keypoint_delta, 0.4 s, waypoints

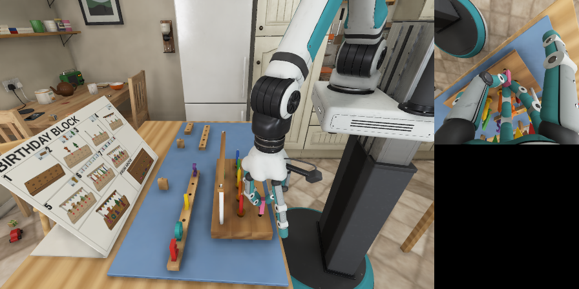R 102 368 361, 0 100 0, -100 0 6, 8, tips 0 -13 147, 93 -30 143, 6 9 147, -7 9 147, -92 -30 144. Base. Camera 473, -1 51 86, 100 2 0

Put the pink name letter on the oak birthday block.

R500502500491500500507500499t500505497i499501501m496496498r503495497l500500500 B500500500
